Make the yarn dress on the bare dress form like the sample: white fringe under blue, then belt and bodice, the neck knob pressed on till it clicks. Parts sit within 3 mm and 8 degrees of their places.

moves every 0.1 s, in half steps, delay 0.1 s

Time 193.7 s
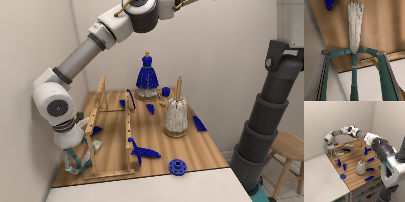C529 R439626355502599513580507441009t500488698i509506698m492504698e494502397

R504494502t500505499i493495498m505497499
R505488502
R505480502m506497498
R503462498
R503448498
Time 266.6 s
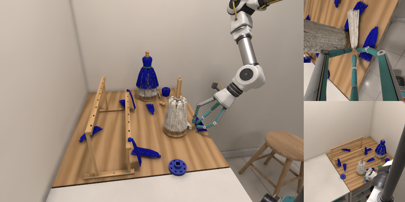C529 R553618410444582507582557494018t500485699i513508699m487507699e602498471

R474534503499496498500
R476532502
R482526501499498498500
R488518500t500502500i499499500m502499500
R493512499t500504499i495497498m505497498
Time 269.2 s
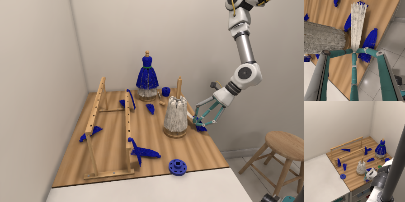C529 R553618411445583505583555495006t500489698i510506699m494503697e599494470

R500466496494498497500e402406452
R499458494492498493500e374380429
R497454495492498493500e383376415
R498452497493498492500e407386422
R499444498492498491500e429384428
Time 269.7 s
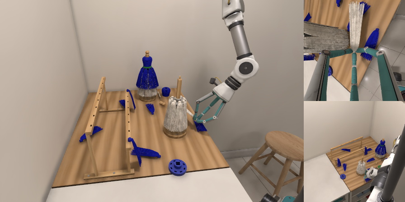C529 R552613411447585501584553494006t500489698i510505698m495503697e583478462

R497434499490498490500
R495418498486498487500
R490402499483498487500
R489394497482496485500
R487392498482496485500
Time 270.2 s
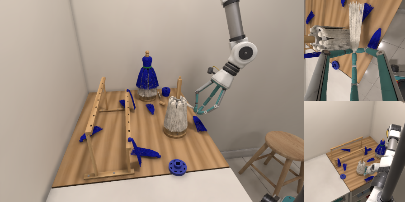C529 R551600409453588493588547491006t500489698i510505698m495503697e573453447

R487396498484496484500
R486402499485496486500i493494497m503498499
R486412499485496486500m502499499
R487422498486496487500
R490430499487496489500
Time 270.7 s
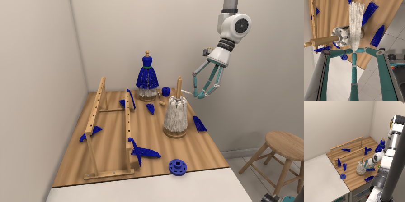C529 R548578407463591480593535489006t500489698i510505698m495502697e588425448

R489436497490498490500
R488438495490498490500
R489436493490496490500
R486428492487496489500
R483414491483494487500
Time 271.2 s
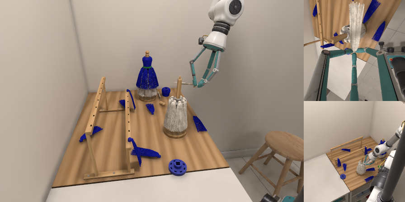C529 R546567407470592474595528488006t500489698i510505698m495503697e602424459

R478392490479494484500
R470366487475492480500
R466352485472492479500
R466354485472492479500e537532529
R474382487477494483500
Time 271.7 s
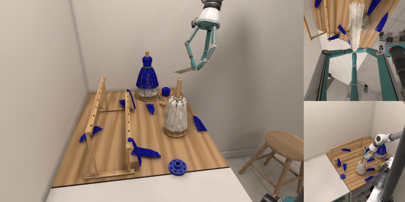C529 R542546404481590460598516489006t500489698i510505698m495503697e619428469

R485424490484496488500
hold
hold
hold
hold
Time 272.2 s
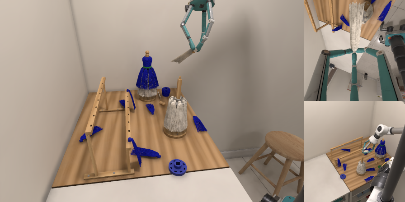C529 R539531402490586451599507491006t500489698i510505698m495503697e622430472

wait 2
Rm501499499
R502500499
hold
R502500499
hold
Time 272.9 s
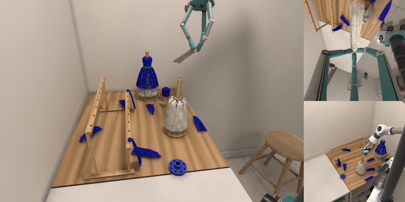C529 R539531402490586450599506491006t500489698i510505698m495502696e622431472

hold
B502498495
B507493482
B514486464
B520480449
B523476440
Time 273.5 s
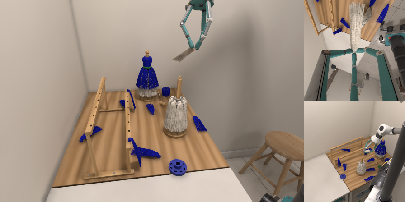C529 R539531409487586451599507485006t500489698i510505698m495502696e624431475

B524476439
R501500502 B522479445
B516485457
B509492475
hold
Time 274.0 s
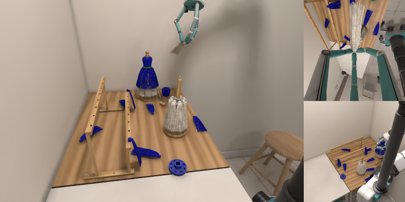C529 R536532443477586454593506465006t500489698i510505698m495502696e635431488

hold
hold
hold
Ri493493497
hold
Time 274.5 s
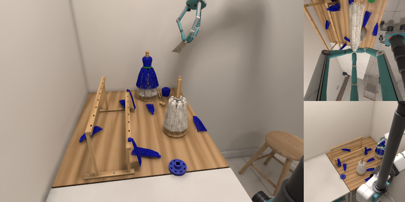C529 R537531441477586455593507465006t500489698i510505698m495502696e636430487

hold
hold
Rm501500500
hold
hold
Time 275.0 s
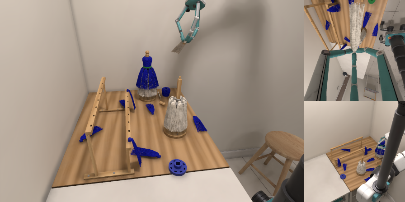C529 R537531443477586455593506465006t500489698i510505698m495502696e635431488

R496522489491498496500
R487550477479496491500
R477584467464492486500
R467608459453490483500
R463624452447488480500
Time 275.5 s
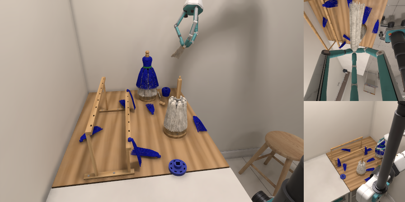C529 R535539439483581444594497467006t500489698i510505698m495503697e626443492

R464632445444488479500t501505498i492492496m501499499
R465638439444488479500t501505499i493493497m500499500
R468640435447490480500
R471634433453492483500
R479620434460494486500m501500500
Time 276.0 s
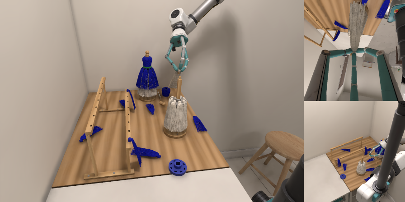C529 R530562428498559419594474479006t500488699i510505698m494502697e606467492

R486594443472496491500
R496566456483498494500
R499534473
R504514486497500499500
hold
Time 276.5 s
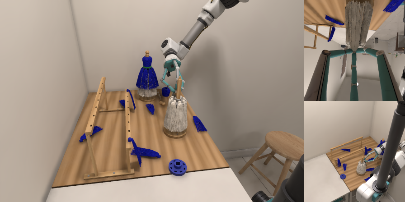C529 R527579417505541409592464489006t500489699i509504698m494502697e591487485

hold
hold
hold
hold
R504496500
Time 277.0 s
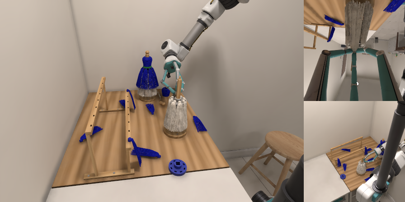C529 R527580416505541409593464489006t500489699i509504698m494502697e591487484

R505496502
hold
hold
Rm502499499
hold
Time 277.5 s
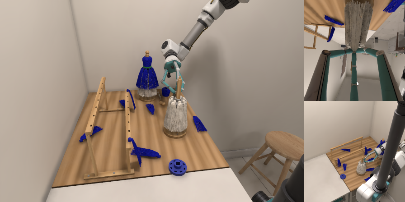C529 R527580417505541409593464489006t500489699i509504698m494502697e591487485

hold
R502500495
R501504490498500501500
R501506490
R503508494
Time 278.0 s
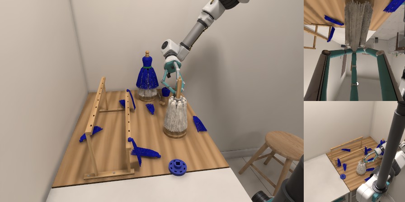C529 R527580416505541409593464489006t500489699i509504698m494502697e591488484

R503508498
R503508498
R503506498
hold
hold
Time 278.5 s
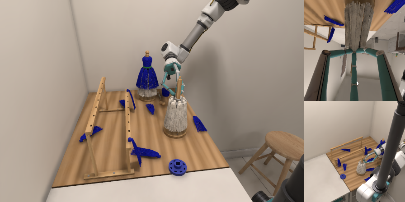C529 R527582416505540409593464489006t500489699i509505698m494502697e590489484

Rt501506498i494493497
Rt501507497i493492496m503499499
Rt501508497i492491496m505498498
Ri491490496m506497498
hold
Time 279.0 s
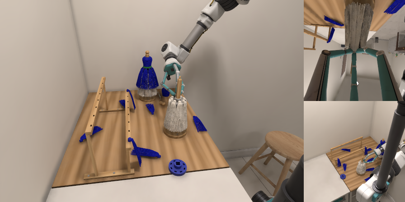C529 R527582416505540409593464489005t500490698i509505698m494502697e590489484

R504492495
R503486494t501506498i491490495
hold
R502492496t501504499i495493497m500501500
R503502498
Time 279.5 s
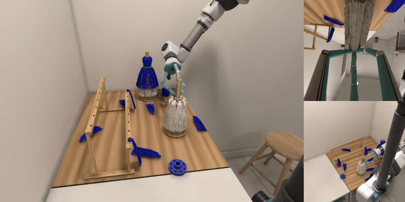C529 R527581415505540409593464489005t500488698i509504698m495502696e590488484

R503506498t501506498
R503506498i494494497m500499500
hold
hold
hold
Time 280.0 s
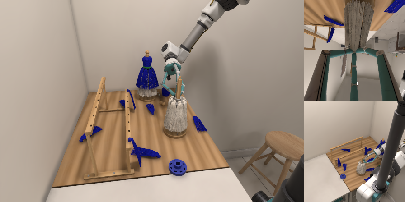C529 R527582415505540409593464489006t500489698i509504698m494502697e590489484

Ri494493497m503498499
Rt501508497i492491496m506497497
R504492502m507497497
R503486505
R501488506i492491496
